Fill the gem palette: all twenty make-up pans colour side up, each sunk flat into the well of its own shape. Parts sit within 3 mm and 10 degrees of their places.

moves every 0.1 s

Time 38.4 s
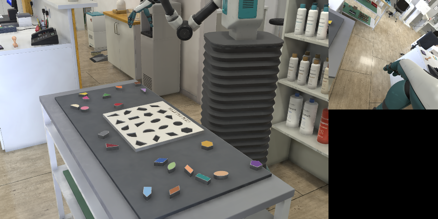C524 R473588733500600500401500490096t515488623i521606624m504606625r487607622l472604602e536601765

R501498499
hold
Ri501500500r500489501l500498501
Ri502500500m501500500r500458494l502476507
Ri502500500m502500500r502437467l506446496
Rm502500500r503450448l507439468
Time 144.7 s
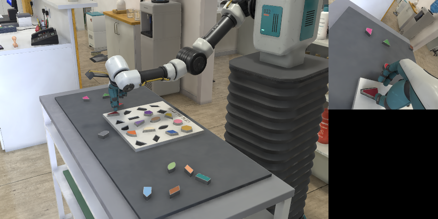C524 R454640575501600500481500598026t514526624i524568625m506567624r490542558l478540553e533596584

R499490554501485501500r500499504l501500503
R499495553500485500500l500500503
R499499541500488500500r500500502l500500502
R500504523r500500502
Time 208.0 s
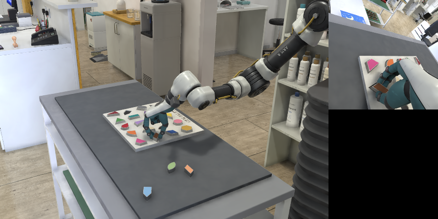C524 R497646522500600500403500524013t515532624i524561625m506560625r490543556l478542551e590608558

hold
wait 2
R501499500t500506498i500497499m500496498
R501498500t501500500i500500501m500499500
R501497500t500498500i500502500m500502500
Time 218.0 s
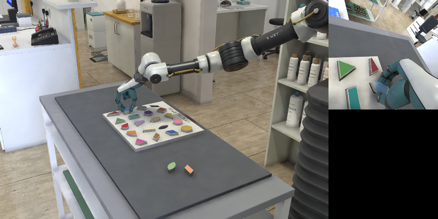C524 R466645578500600500404500527018t515531624i523564625m506564625r490543556l478542551e571586565

R502500499
R502499499
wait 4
R503499500
hold
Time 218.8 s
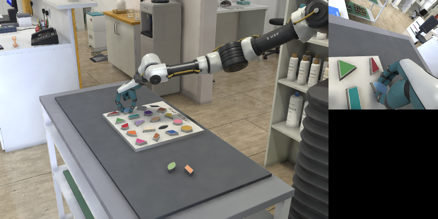C524 R466646578500600500404500527018t515531624i523564625m506564625r490543556l478542551e570586564

hold
Rt500506498i500497499m500497499
R503498500t500499500i500499500m500499500
R503497500t500498500i500502500m500502500
R502495500t500497500i500504500m500504500
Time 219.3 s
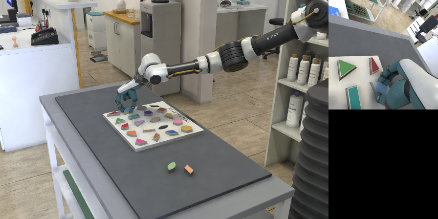C524 R467646578500600500404500527020t515529624i523565625m506565625r490543556l478542551e571586564

R502490499i500503500m500503500
R502484498t500497500i500501500
R505482493r500499502l500499501
R508484486500499500500t500496500i500502500m500503500r500498506l501498505
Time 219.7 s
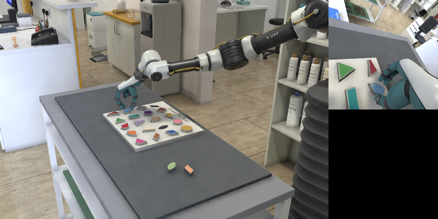C524 R467642577500600500404500527026t515527624i523568625m506568625r490543556l478541551e572585568

R513487474500498500500t500496500i500503500r500499504l500499504
R518490462500498500500r500499503l500499503
R524492449500497500500r500498504l500500502
R527493441500496500500
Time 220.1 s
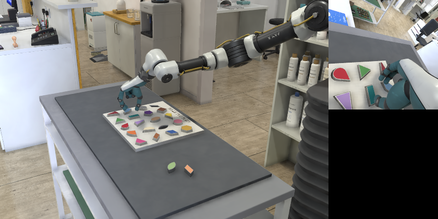C524 R473638563500600500403500524032t515523624i524571625m506571625r490540562l478540556e577585574

R529493435499496500500l501500502
R529494434499496499500r500500502
R529493434500496499500l500500502
R528494435500496500500r500501501
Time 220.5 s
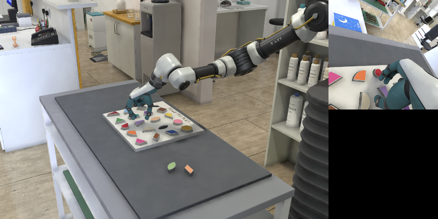C524 R484636537500600500402500519033t515523624i524571625m506571625r490539565l479540558e581594569

R528496436500496500500r500501501l500500502
R528498435499496500500
R529500434500496500500
R528501436500496500500
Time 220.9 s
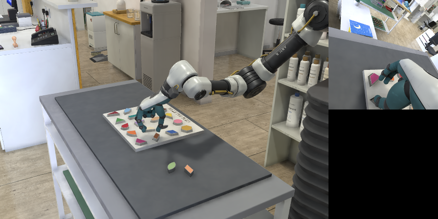C524 R495635511499600500401499514033t515523624i524571625m506571625r490540566l478540560e586609549

R528501436500496499500
R528501437500496499500
R526502442500496500500
R522503451500497500500
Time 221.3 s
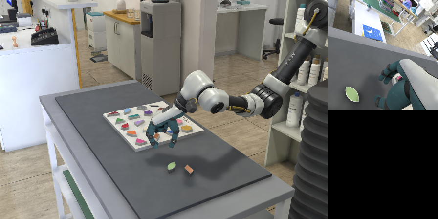C524 R505636486500600500400500508033t515523624i524571625m506571625r490540566l478540560e594616524

R516505465500498500500
R511507477
R506508488499499500500
R503508495
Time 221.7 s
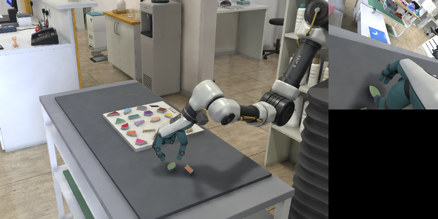C524 R510639475500600500400500506033t515523624i524571625m506571625r490540566l478540560e599617514

R502505500
hold
hold
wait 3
R500499501
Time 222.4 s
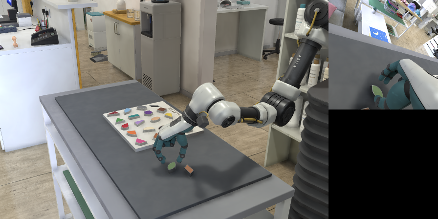C524 R510641475500600500400500506033t515523624i524571625m506571625r490540566l478540560e600617514

hold
hold
hold
R501499501501504500500
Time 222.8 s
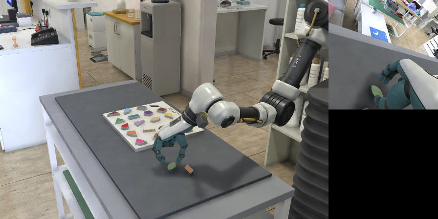C524 R510641475500600499400500506033t515523624i524571625m506571625r490540566l478540560e599617515

R502501501501510500500
R503502502500516500500
R504503502500519501500
R503503503500518501500
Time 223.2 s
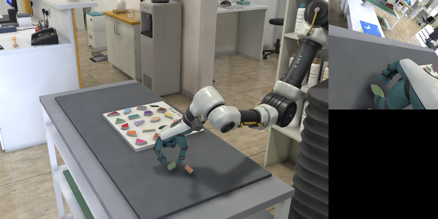C524 R510643476500600500403500525033t515523624i524571625m506571625r490540566l478540560e600616511

R503505502500514500500
R502507502500508500500
R502509501t500504500i500495500m500494500
R501507500t501500500i500500501m500499500
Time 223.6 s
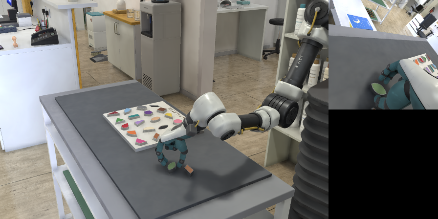C524 R511646477500600500407500538031t515523624i524570625m506570625r490540566l478540560e601616509

R501504500500500500500t501505500i500498500m500498500r500500499l500500499
R501501500t500503501i500495500m500495500r499500500l500499500
R501500500m500495500
Rt500503500i500495500m500495500
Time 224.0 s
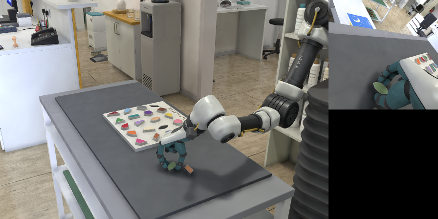C524 R511648477500600500407500538022t515527625i524565625m506564625r490540566l478539559e601616509

Rt500505500i500496500m500497500
Rt500506498i500498499m500498499r501500499
Rt501511497i499496498m500496498r501500497l501501498
Rt501514496i499494498m500494497l501501497
